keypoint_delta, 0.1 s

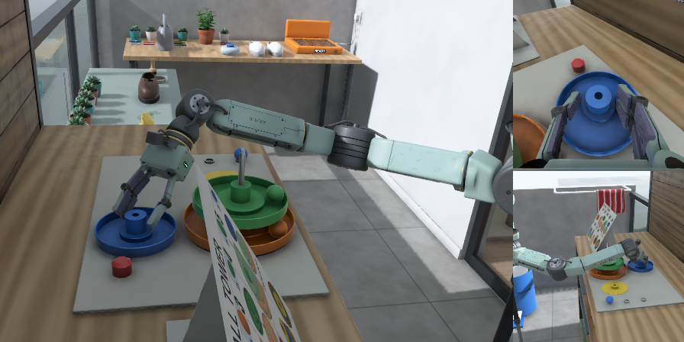R -192 490 841, -35 62 -71, -90 0 44, 60. Base. Camera 543, 3 42 91, 100 -6 0

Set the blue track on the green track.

R499503499501499500501499501
